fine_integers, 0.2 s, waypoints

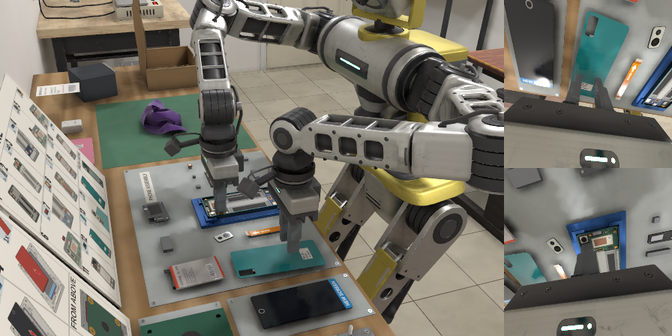R 424 59 30, 0 0 -100, -10 -100 0, 0. L 359 233 49, 0 0 -100, -9 -100 0, 23. Base. Camera 694 853 596, -34 -80 -50, -92 39 0
42372,5856,2998,31368,-1530,10,0,35877,23266,4932,31367,-1418,-32,2300,0,0,0

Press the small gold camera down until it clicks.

42373,5855,2498,31370,-1540,0,40,35877,23267,4957,31353,-1403,-24,2300,8,-8,-3
